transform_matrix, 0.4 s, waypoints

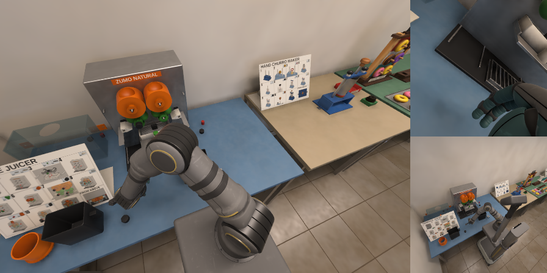R 381 282 69, 0 1 -100, 96 -28 0, 46, tips 12 10 104, 18 69 105, 3 68 105. Base. Camera 14 127 786, 60 -22 -77, -36 -93 0
matrix: 0.275 0.961 -0.001 0.381 0.961 -0.275 0.006 0.282 0.005 -0.003 -1.000 0.069; gripper: 0.046; thumb: 0.012 0.010 0.104; index: 0.018 0.069 0.105; middle: 0.003 0.068 0.105
base: 0.000 0.000 0.000

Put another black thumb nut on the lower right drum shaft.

matrix: 0.275 0.961 0.002 0.379 0.961 -0.275 0.002 0.285 0.002 0.001 -1.000 0.069
base: -0.047 0.071 0.000
